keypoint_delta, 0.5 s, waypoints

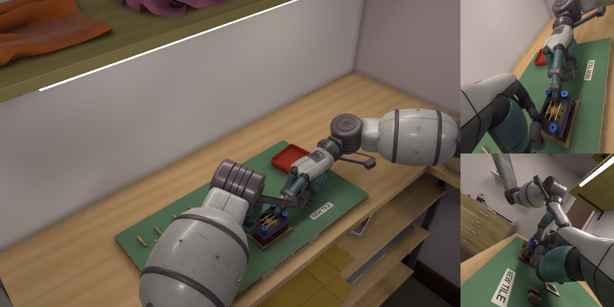R 124 775 733, -46 79 -39, -62 -61 -50, 0, tips 45 96 117, 40 136 150, 8 50 80. L 22 736 656, -1 100 1, -6 1 -100, 0, tips 24 -44 132, 27 -71 136, 9 -54 85. Base. Camera 799, -2 63 78, 100 3 0

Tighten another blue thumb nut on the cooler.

R498508498507506506507507506t500500500i498475506m500500500 L499501503495500495507500502t503484492i504518490m500499494 B500500500
